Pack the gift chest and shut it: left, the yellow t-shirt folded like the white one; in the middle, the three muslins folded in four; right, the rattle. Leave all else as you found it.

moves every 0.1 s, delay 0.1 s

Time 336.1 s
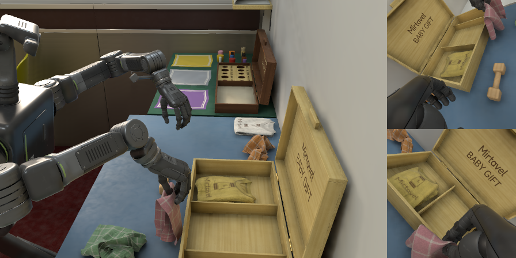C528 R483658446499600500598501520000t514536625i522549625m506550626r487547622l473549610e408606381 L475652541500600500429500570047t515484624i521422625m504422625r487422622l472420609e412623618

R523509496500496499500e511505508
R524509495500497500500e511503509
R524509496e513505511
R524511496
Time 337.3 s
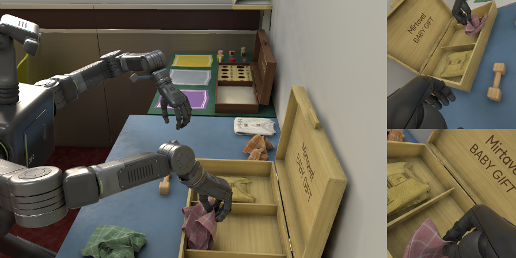C528 R506669442499600500597501526000t514536625i522549625m506550626r487547622l473549610e419613390 L475652541500600500429500570047t515484624i521422625m504422625r487422622l472420609e412623618

hold
hold
hold
hold
R499493500 L499498498t500495500i500505500m500506500r500505500l500505500
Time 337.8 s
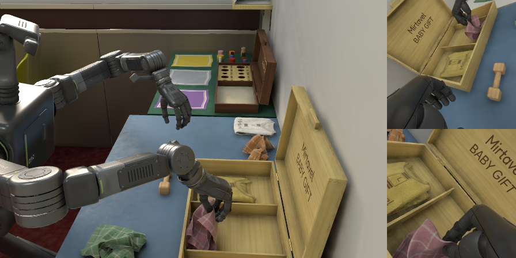C528 R506669442500600500597500526000t514536625i522549625m506550626r487547622l473549610e419613390 L475652541500600500429500570047t515484624i521422625m504422625r487422622l472420609e412623618

R499485500501500499500 L499496496499499501500t500489500i500510500m500511500l500510500
R498476499 L499493492497498501500t500493500i499503500m500502500r500505500l500505500
R498471499502501499500 L498491489496497502500t500501500i499500500m500501500
R498465499502501498500 L498489485495497502500t500498500i500503500m500503500r500505500l500503500
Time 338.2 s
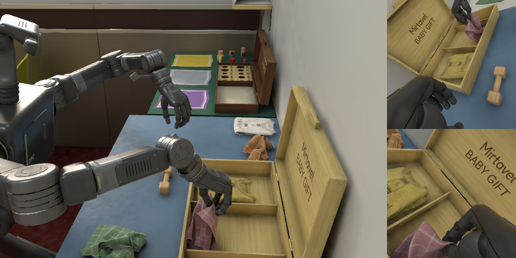C528 R506660443501600501597499525000t514536625i522549625m506550626r487547622l473549610e418610389 L474650538499600497427501569035t515477624i521428625m504428625r487428622l472427609e413623617

R497463500503501498500 L499487483494496503500t500493499m500504499
R497466500503501498500 L499486481492496503500t501480495i500510498m500505498
R496471500504501498500 L498486479492495504500t500499500i500501500m500501500
R492475503505501498500e492491496 L498485477491495505500t500497500i500503500m500502500
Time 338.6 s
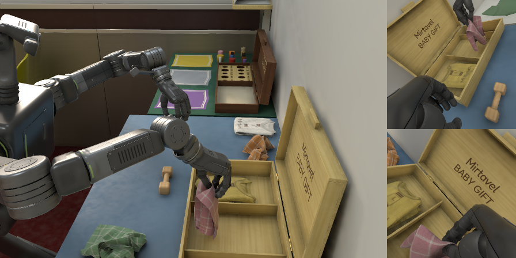C528 R505648443503600505597495524000t514536625i522549625m506550626r487547622l473549610e416607389 L474646531495599487424505564016t516465622i521436624m504433624r487432622l472430609e416622615

R487478506506501498500 L498483475490494505500t499508503i500497501m500500501e509495492
R481481511506501498500 L498483474489494505500
R476483514506501497500 L497481472488494505500t500505501
R473490515505501498500 L497484472489494504500
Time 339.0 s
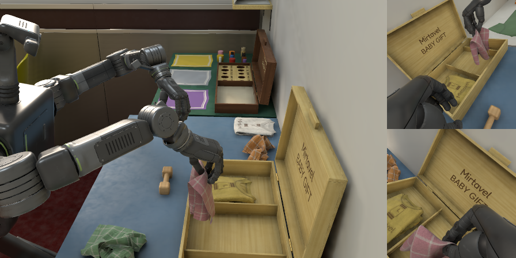C528 R500639447507599513597490522000t514536625i522549625m506550626r487547622l473549610e412603386 L474639520489596472418507557024t515472624i521433625m504433625r487432622l472430609e420620611

R473493516 L497485472489493503500
R473496517502500499500 L497486472490494503500
R472499518501500498500 L496487473491494503500
R469500518 L496488472491495502500
